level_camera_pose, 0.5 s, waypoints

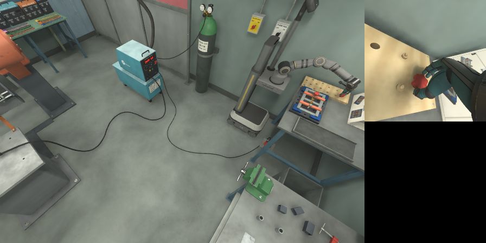R 1536 1094 1044, 0 100 0, 95 0 31, 42, tips 13 12 104, 18 67 106, 3 67 105. Base. Camera 1325, -1 83 56, 100 2 0
R884774511500600500595500531042t500500500i500500500m500500500 B500500500

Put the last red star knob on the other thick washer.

R884774511500600500595500531022t500508499i500491499m500495500
